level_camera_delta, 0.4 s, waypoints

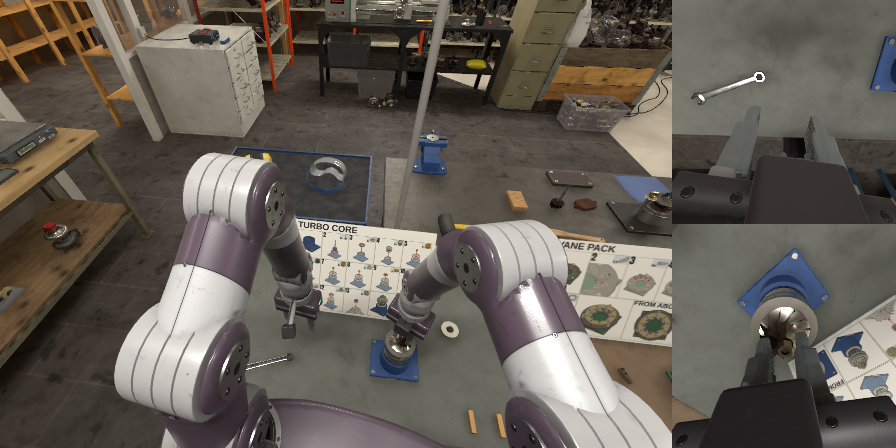R 168 731 329, 0 100 1, -80 0 60, 23. L -82 695 347, 0 100 1, 96 0 -28, 46. Base. Camera 1787, 0 72 70, 100 0 0

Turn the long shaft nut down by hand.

R500500499500500500497 L500500500500499500500 B500500500
